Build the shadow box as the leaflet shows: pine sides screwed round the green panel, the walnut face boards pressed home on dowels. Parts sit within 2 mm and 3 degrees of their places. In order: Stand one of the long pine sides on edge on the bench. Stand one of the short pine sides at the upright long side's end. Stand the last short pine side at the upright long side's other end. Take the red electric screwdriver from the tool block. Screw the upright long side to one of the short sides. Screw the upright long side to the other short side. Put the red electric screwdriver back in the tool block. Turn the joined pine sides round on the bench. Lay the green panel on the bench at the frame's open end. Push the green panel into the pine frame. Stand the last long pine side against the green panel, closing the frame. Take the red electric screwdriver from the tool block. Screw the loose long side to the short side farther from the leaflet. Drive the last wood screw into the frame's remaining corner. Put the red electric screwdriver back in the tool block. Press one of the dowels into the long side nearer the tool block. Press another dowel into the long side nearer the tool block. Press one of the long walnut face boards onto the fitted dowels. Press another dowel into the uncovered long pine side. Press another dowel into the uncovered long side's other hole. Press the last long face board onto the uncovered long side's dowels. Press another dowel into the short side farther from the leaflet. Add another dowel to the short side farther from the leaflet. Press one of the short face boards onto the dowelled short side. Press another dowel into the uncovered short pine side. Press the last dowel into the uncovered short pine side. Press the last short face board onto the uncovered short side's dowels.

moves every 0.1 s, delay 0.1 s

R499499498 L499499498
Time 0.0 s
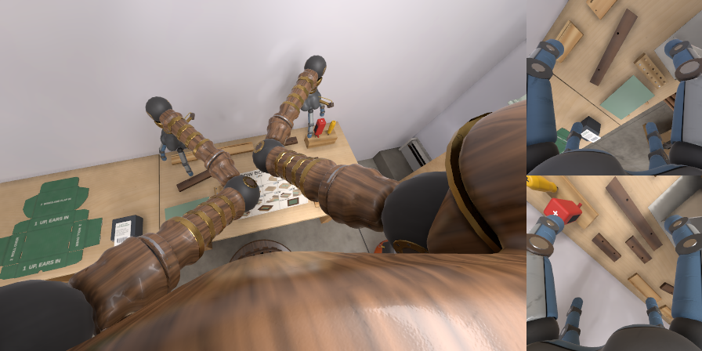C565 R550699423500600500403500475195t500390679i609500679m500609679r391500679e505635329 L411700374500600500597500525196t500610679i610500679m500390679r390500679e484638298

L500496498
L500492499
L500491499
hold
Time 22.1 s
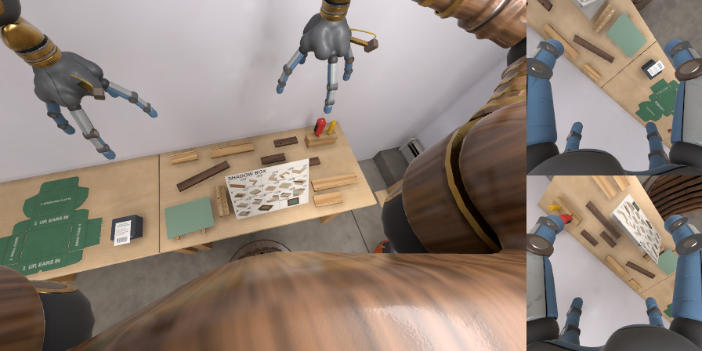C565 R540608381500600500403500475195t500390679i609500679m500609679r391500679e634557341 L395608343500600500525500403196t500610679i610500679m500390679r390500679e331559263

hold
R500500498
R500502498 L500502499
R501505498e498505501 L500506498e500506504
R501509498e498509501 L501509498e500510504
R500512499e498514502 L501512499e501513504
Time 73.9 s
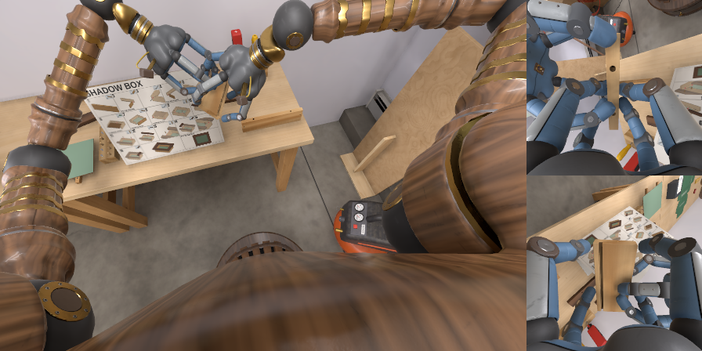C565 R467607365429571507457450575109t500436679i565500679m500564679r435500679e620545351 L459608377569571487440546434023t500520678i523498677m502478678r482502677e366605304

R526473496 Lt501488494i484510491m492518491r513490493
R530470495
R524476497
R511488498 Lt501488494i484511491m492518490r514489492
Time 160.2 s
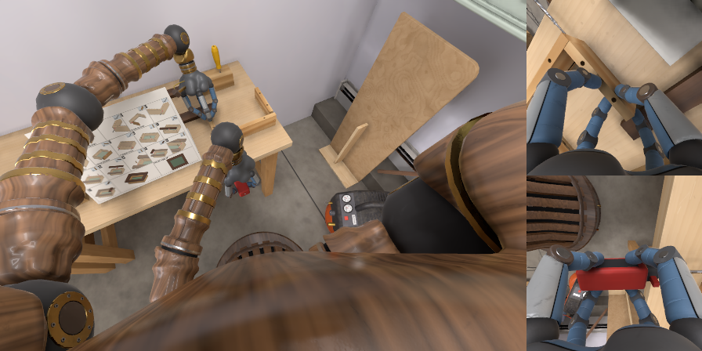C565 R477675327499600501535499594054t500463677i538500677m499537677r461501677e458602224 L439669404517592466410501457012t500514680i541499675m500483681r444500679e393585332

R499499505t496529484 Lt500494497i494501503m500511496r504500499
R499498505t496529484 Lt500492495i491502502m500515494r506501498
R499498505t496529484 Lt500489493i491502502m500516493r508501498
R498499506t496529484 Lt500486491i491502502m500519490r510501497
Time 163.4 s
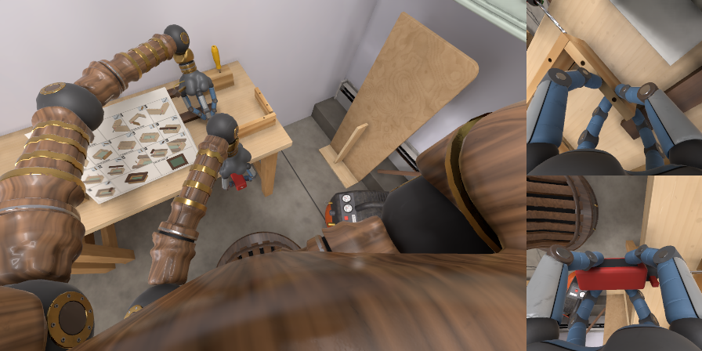C565 R473675334500600501534500594054t500463678i538499677m499536677r461500677e455603231 L439669405517592466410501457012t500516680i541500675m500484681r443501679e393585332

Rt500532482i455501472m501457473r544500474
R497498506
R497499506
R498498506i458504474m504459474
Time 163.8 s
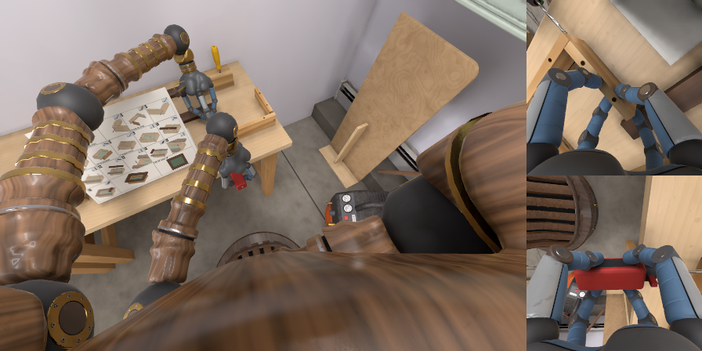C565 R473675335500600501534499594051t500463677i535496677m495534676r462502677e455603232 L439669405517592466410501457012t500516680i541500675m500484681r443501679e393585332

R498498505
R498498505i460507474m507461475r543496474
R498498506
R497498506
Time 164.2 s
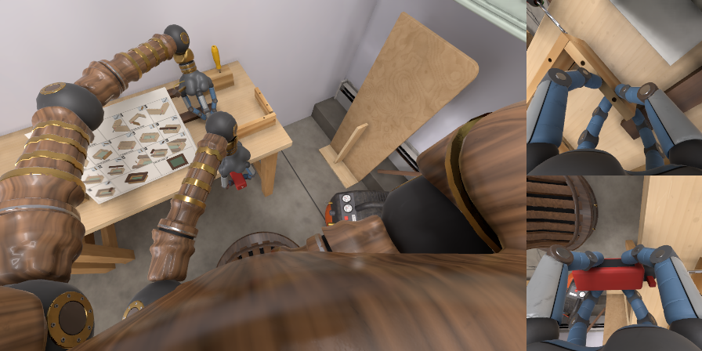C565 R473675335500600500534500594050t500463678i534495677m495533676r462502677e455603233 L439669405517592466410501457012t500516680i541500675m500484681r443501679e393585332

R497498506i459505473m505461474r543498474
hold
R497498507
hold
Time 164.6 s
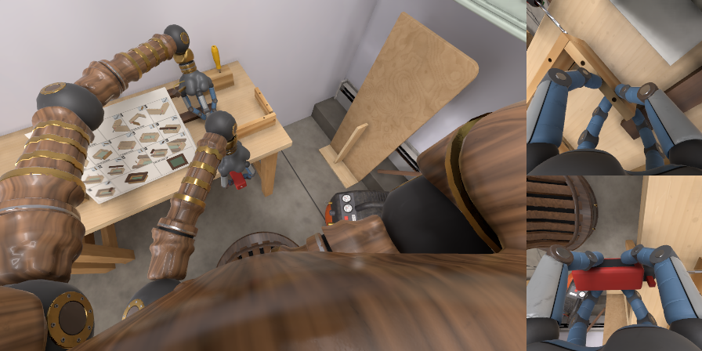C565 R473675336501600500534500594050t500463678i534494676m494532675r462502677e455603233 L439669405517592466410501457012t500516680i541500675m500484681r443501679e393585332

hold
hold
R498498506
R497498506
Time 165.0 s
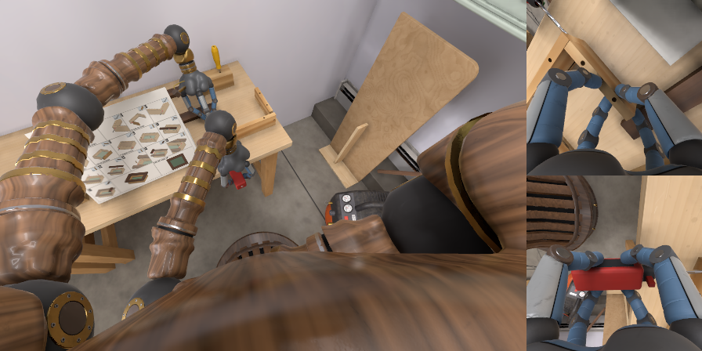C565 R472675336501600500534500594050t500463678i533494676m494532675r462502677e455603234 L439669405517592466410501457012t500516680i541500675m500484681r443501679e393585332

R497498506
hold
hold
hold
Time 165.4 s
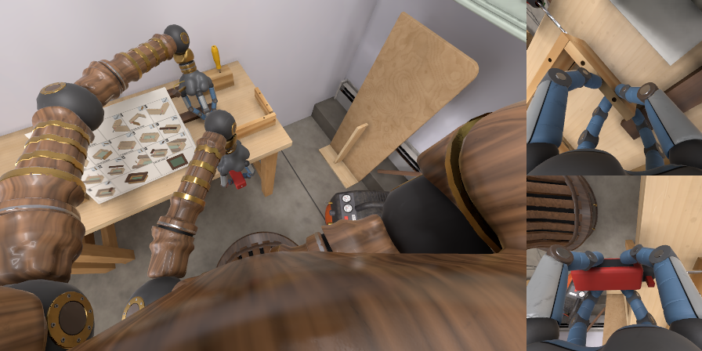C565 R472675337501600500534500594049t500463678i533494676m494532675r462502677e455603234 L439669405517592466410501457012t500516680i541500675m500484681r443501679e393585332

hold
hold
hold
hold
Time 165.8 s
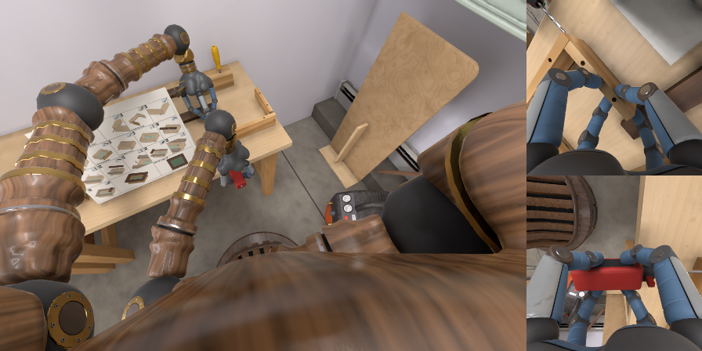C565 R472675337501600500534500594049t500463678i533494676m494532675r462502676e455603234 L439669405517592466410501457012t500516680i541500675m500484681r443501679e393585332

hold
hold
hold
hold
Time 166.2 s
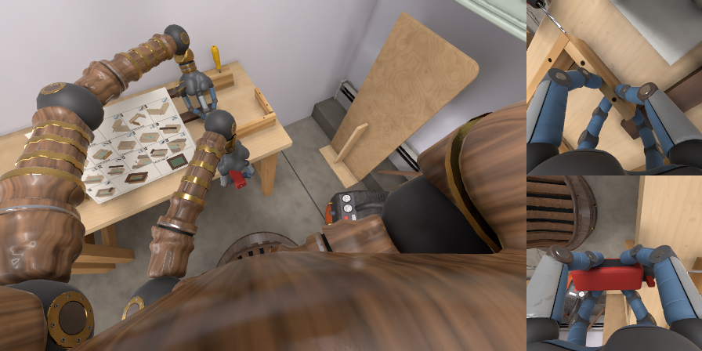C565 R472675337501600500535500594049t500463677i533494676m494532675r462502676e455603234 L439669404517592466410501457012t500516680i541500675m500484681r443501679e393585332

hold
hold
hold
hold
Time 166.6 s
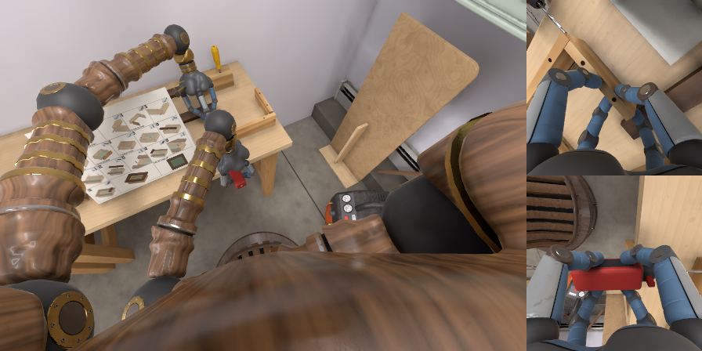C565 R472675337501600500535499594049t500463677i533494676m494532675r462502676e455603234 L439669404517592466410501457012t500516680i541500675m500484681r443501679e393585332

hold
hold
L501518495
L500518495
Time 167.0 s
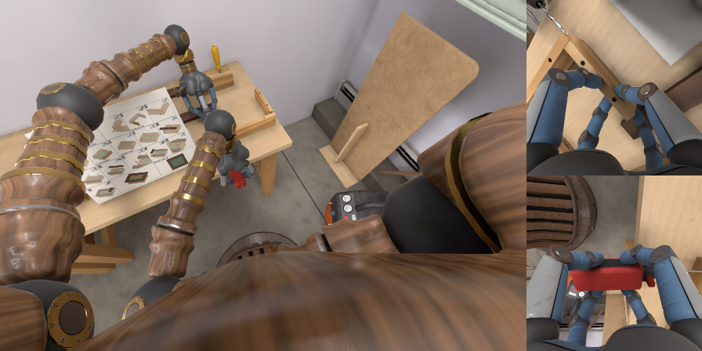C565 R472675337501600500535499594049t500463677i533494676m494532675r462502676e455603234 L439669404517592466410501457012t500516680i541500675m500484681r443501679e393585332

L500518495
hold
hold
hold
